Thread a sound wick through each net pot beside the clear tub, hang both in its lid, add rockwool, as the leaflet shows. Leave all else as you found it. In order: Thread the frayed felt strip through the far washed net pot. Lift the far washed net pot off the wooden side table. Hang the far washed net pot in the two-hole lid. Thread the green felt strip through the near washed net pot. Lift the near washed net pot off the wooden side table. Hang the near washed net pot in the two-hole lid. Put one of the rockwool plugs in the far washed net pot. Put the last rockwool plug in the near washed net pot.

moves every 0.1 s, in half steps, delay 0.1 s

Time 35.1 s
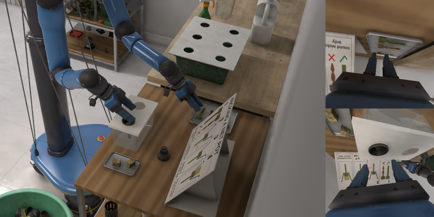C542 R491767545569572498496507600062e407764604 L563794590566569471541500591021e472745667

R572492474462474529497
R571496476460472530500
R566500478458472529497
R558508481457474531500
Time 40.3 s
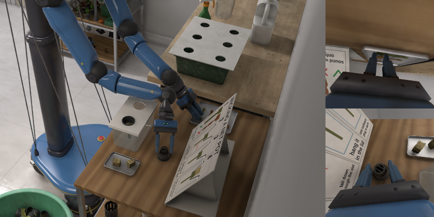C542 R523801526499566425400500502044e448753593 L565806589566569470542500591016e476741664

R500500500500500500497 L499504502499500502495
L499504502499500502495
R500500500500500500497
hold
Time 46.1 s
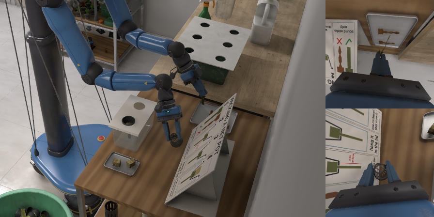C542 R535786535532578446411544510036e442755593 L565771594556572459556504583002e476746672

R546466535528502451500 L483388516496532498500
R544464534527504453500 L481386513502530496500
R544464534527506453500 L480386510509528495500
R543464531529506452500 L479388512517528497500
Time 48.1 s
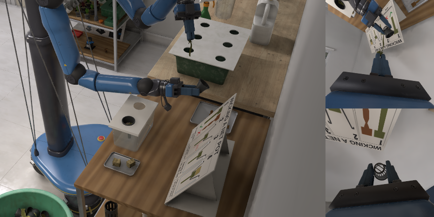C542 R555745566592473472537534587036e423762602 L542702585517569430597500524002e494723659

R476454546508504455500
R476462546508500455500
R476472546510496456500
R477480544510494460500
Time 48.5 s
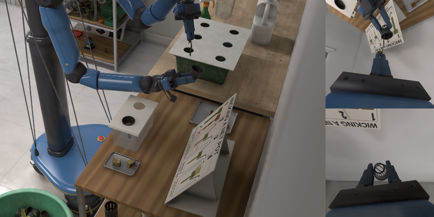C542 R550737575580449468545516588036e423762603 L542702585517569430597500524002e494723659

R479486539507494466500
R485490528505494476500
R488496516503496484500
R494498508502498492500
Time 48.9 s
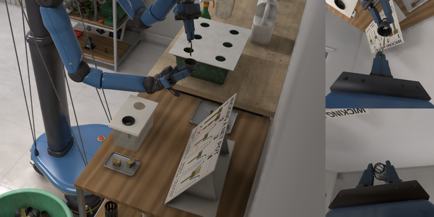C542 R546735583568434468543501590036e427761605 L543702585517569430597500524002e494723659

R498498504
hold
hold
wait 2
L498508495504500502500
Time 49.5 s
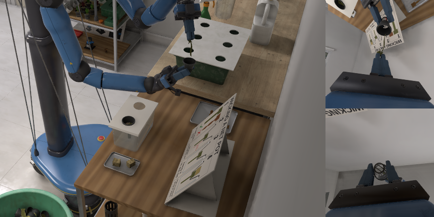C542 R546734583567433468543500591036e427761605 L543702585517569430597500524002e494723659

L498518490508500502500
L498528486510500502500
L497536483512500503500
L497538488508500502500
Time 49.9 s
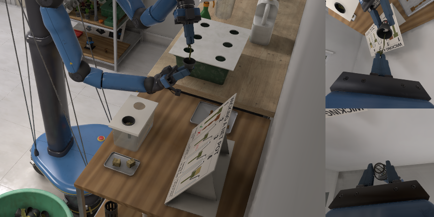C542 R546734583567433468543500591036e427761605 L542708582516575435597500524002e493722657

L500534496504500500500
L500534500
L499532502
L500530500
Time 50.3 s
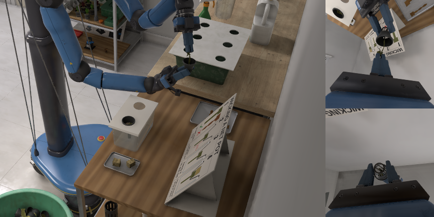C542 R546734583567433468543500591036e427761605 L542716582516576437597500524002e491726659

L502530501
L504528500
L509524500
L509516500
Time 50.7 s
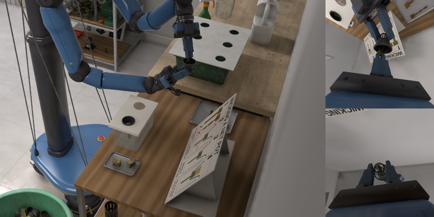C542 R546734583567433468543500591036e427761605 L543722582516576437597500524002e489728660

L508508502
L504504502
hold
hold
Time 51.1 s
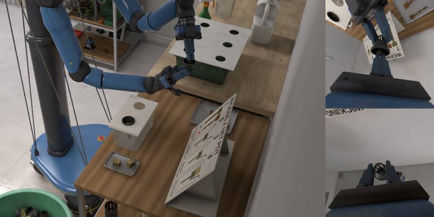C542 R546735583567433468543500591036e427761605 L544724582516576437597500524002e489729661

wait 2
L500500500500500500540
L500500500500500500540
L499498502500500500540
L499498502500500500540
L500500500500500500540
L500500500500500500540
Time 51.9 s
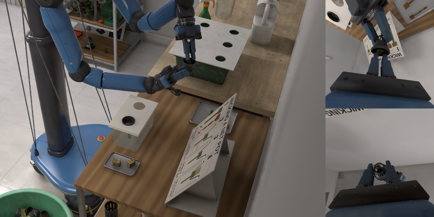C542 R546734583567433468543500591036e427761605 L544724582516576437597500524019e489729661

L500498500500500500537
hold
hold
hold
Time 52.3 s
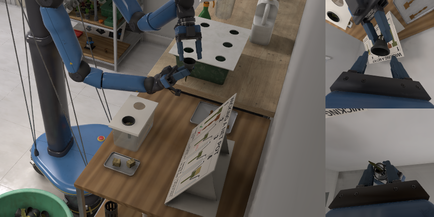C542 R546734583567433468543500591036e427761605 L544723582516576437597500524064e489729661

L497502501498500499500
L497504501496500498500
L498508499494500499500
L497512501490500498500
L497512501488500497500
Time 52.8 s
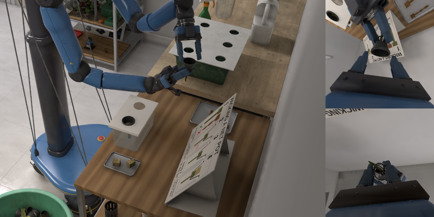C542 R546734583567433468543500591036e427761605 L544725582516574434597500524064e488732663

L497508501492500498500
L497504501496500500500
hold
L500500500498500499500
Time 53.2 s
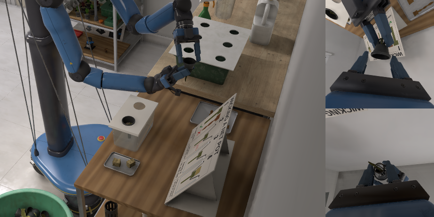C542 R546734583567433468543500591036e427761605 L544727582517570430597500524064e486735665

L500500500498500499497
L500500500500500500500
hold
hold
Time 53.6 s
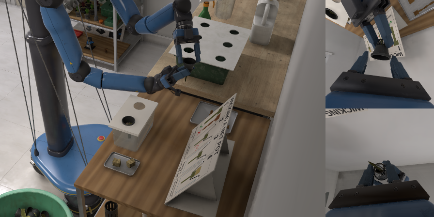C542 R546734583567433468543500591036e427761605 L544727582517569430597500524061e486735665

L498500499500500500497
hold
L500498500500500500497
hold
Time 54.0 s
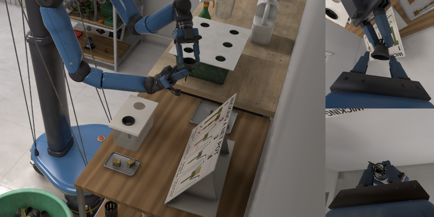C542 R546734583567433468543500591036e427761605 L544727582517569430597500524058e486735665

L500500500500500500497
hold
hold
L497500501500500500497
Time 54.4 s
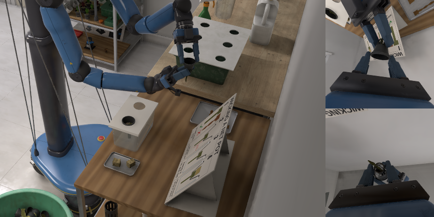C542 R546735583567433468543500591035e427761605 L544727582517569430597500524052e486735665

hold
hold
R500498500500500500497 L500500500
R500498500500500500509
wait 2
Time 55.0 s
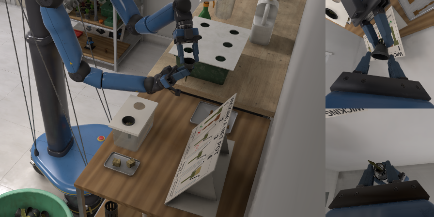C542 R546735583567433468543500590035e427761605 L544727582517569430597500524050e486735665

hold
R500500500
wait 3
R494506504
R486514507
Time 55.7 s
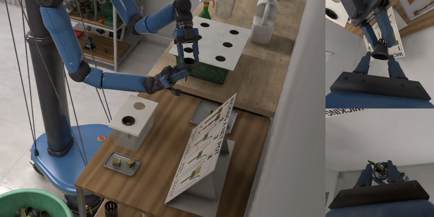C542 R546734583567433468543500590044e427761605 L544727582517569430597500524050e486735665

R473524511
R461530521500498500497
R452522535500490500500
R447504546500484500500
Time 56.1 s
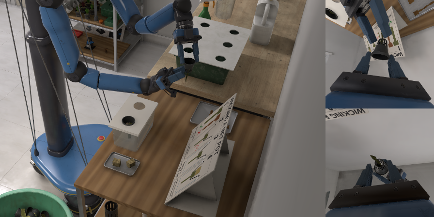C542 R540740586568433469542500591044e422762605 L544727582517569430597500524050e486735665

R443478555496476500500
R437456559493470501497
R431448543486472502500
R432448519479478501497
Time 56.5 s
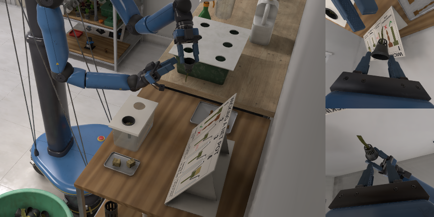C542 R525734599573433485523504597038e401764606 L544727582517569430597500524050e486735665

R443458491475490501500
R456470471471498502497 L500498500
R469484457468502503500 L500496500
R478494448467506504500 L500496500
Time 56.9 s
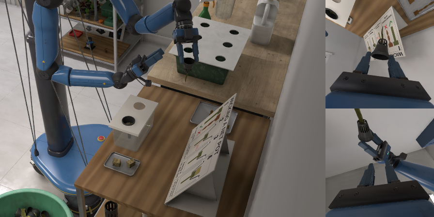C542 R514726596575434504516524596032e391762609 L543726582517569430597500524050e486735665

R484500440467506509500 L494498499
R489508435468506511500 L483502499500502500500
R491516430468504516500 L461512495500506500500
R492524423468502520500 L435524492500510500500
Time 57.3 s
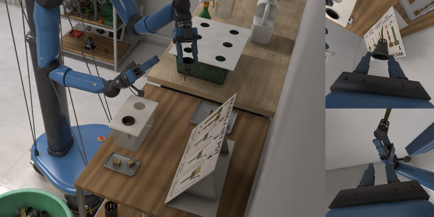C542 R511726584579441515518545587032e393763612 L542726582517569430597500523050e486735665

R490532418472500527500 L410536489502514501500
R486538416474498532500 L391544486503518499500
R483542415478496536500 L384548487500518500500
R477546412482496538500 L384548487500518500500
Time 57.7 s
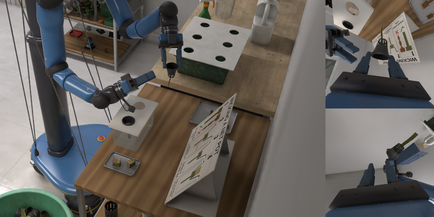C542 R508733566589462526506566574032e403764609 L523734579510570429599499513050e476743667

R473550412487494542500 L397542489500516500500
R468554414490494544500 L413538492502514501500
R464556417496494547500 L438528495501512503500
R463558419501492549500 L462516496
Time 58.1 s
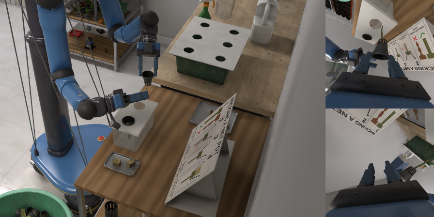C542 R501747544594499533477571566032e412763592 L498744577501570429600499500050e462752672

R469564421507494550500 L483506499500504500500
R472570427512496550500
R478576434516498552500 L502500501500500500500
R483580443519500553500
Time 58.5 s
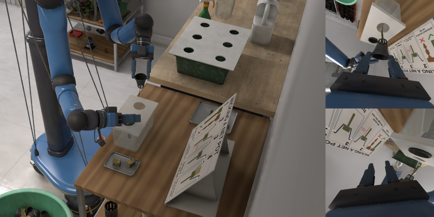C542 R494759528588527538453556568032e415759579 L495746577499570429600500498050e461752672

R489584453522502552500
R491584463523504550500
R490576473518504546500
R492564485514504540500
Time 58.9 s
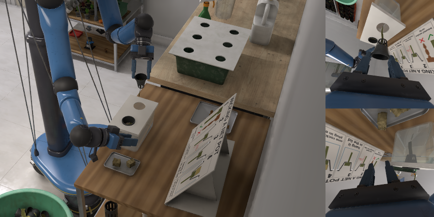C542 R491778517573552544438522576032e421753566 L495746577499570429600500498050e461752672

R493544492511502529500
R495524496505502518500
R496510498500502509500
hold
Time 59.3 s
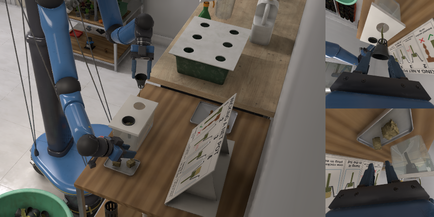C542 R490789515560563548437501578032e424749560 L495746577499570429600500498050e461752672

hold
hold
hold
L499504493
L498510481
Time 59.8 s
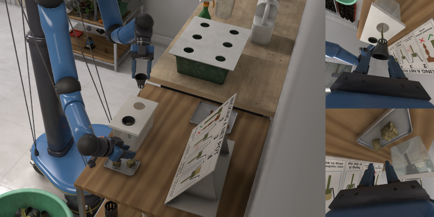C542 R490789515560564548437500578032e424750561 L495746577499570429600500498050e461752672

L497520468
L496528461502500501500
L497538470
L499546484
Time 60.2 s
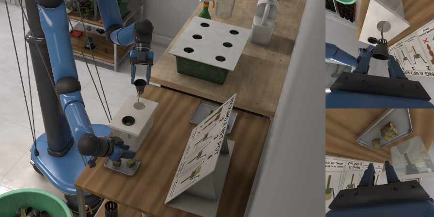C542 R490789515560565548437500578032e424750561 L495750570498571429600500498050e461751669

L500552496
L499552502
L499552502
L498550499
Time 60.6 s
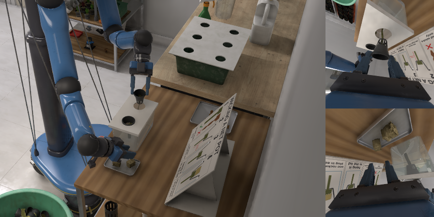C542 R490789515560564548437500578032e424750561 L495762568498571430600500498050e459753672

L497544501
L499536502
L500526500
L500520500
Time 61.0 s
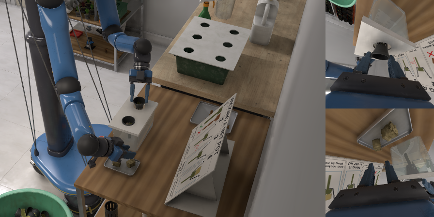C542 R490789515560564548437500578032e424750561 L494771568498571429600500498050e457755675

L499512502
L499508502501500498516
L500504500
L500500500500500500500
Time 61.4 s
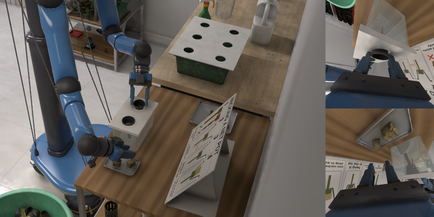C542 R490789515560564548437500578032e424750561 L494775568499571430600500498050e456755676

hold
hold
L500500500
hold
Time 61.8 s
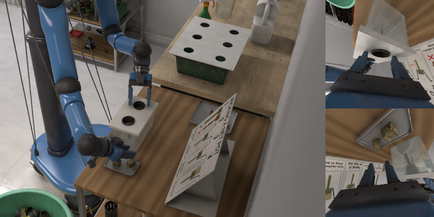C542 R490789515560564548437500578032e424750561 L494775568499571430600500498066e456755676

hold
hold
hold
hold
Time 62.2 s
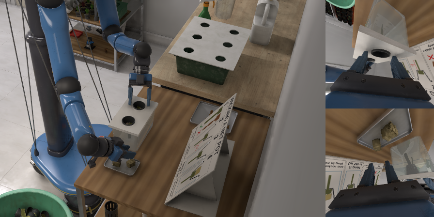C542 R490789515560564548437500578032e424750561 L494775568499571430600500498066e456755676

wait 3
L500484500
R500500500 L500466504
R501510503 L507458523
R503522504 L514462546
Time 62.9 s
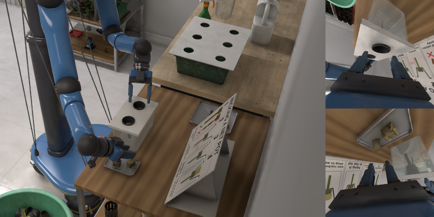C542 R490789515560564548437500578032e424750561 L495770569499571430600500498066e457755675

R504536506 L523478577
R503546508500500500500 L532492601
R505540509 L531500603
R506528507 L525502587
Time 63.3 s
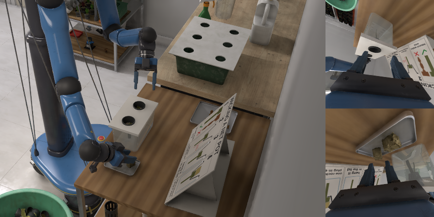C542 R490798516560564548437500578032e424750561 L500766587499571430600500498066e456758683

R505518503 L518502561
R502512501500500500497 L510500536
R500506500500500500496 L504500515
R500502500
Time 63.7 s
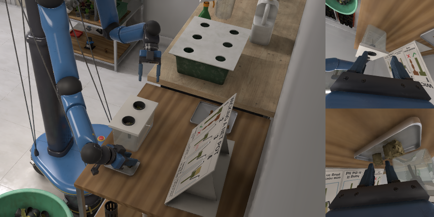C542 R491802517560564548437500578032e425749561 L504766599499571429600500498066e454760691

R500500500500500500497
hold
R500498500500500500497
hold
